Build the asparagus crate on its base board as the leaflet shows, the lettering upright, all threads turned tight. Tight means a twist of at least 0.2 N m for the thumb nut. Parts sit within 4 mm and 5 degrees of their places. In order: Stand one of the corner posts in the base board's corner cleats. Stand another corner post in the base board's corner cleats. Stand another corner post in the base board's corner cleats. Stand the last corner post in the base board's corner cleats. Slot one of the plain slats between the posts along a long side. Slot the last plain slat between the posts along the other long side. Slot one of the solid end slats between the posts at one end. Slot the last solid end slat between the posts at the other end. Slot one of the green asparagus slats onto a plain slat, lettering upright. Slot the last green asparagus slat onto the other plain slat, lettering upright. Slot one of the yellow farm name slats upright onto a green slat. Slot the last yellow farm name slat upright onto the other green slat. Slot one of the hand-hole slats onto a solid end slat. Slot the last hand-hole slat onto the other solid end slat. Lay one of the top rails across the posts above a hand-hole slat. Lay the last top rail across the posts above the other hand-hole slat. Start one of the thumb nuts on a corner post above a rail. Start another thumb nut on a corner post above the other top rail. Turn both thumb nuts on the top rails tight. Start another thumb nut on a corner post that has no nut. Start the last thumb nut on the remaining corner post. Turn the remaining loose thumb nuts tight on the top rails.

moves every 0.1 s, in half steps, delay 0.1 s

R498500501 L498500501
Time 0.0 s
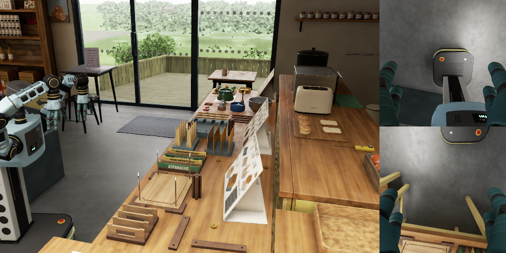C520 R326645648500600500503500600111t519434631i519566631m481566631r481434631e271624607 L337660726500600500498500400112t519566631i519434631m481434631r481566631e288624782

R498496501 L498496501
R498490501e501492502 L498490501e502492499
R497480499e500482500 L497480499e502482499
R497470499e500470500 L497470499e500470500
R496460501e502460499 L497460499e500460500
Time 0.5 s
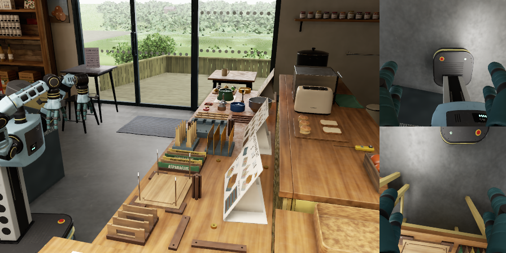C520 R326644648500600500503500600111t519434631i519566631m481566631r481434631e271623607 L337659726500600500498500400112t519566631i519434631m481434631r481566631e288623782

R497450502e503452501 L498450501e502452499
R498440501e502446503 L498440501e501446497
R498434501e503442508 L498434501e502444496
R498436501e503442505 L498436501e501444497
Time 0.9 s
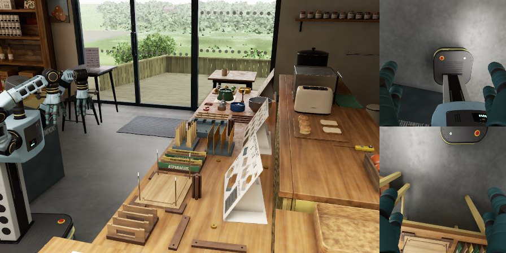C520 R326636648500600500503500600111t519434631i519566631m481566631r481434631e271615607 L337651726500600500498500400112t519566631i519434631m481434631r481566631e288616782

R498438501e502444503 L497438499e502444499
R498442501e503444501 L497442499e502444499
R497442499e501444502 L497442499e502444499
R497446499e500446500 L498446501e500446500
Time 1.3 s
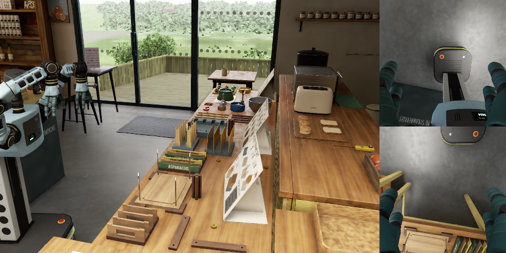C520 R326626648500600500503500600111t519434631i519566631m481566631r481434631e271606607 L337641726500600500498500400112t519566631i519434631m481434631r481566631e288607781

R497448499e500446500 L497448502e501446502
R498446501e502446499 L497446502e501446502
R498442501e503444501 L498442501e502444499
R498442501e503444501 L497442499e502444499
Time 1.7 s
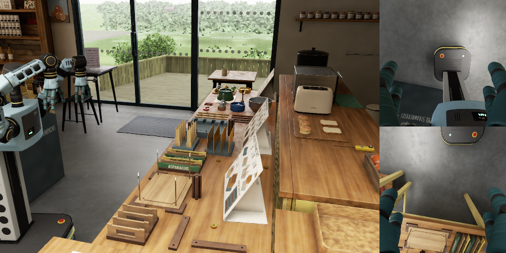C520 R326618648500600500503500600111t519434631i519566631m481566631r481434631e271597607 L337632726500600500498500400112t519566631i519434631m481434631r481566631e288598782

R496442501e501444502 L497442499e502444499
R496444501e500444500 L497444499e502446499
R496446501e500446500 L498446501e500446500
R498444501e503446501 L498444501e502446499
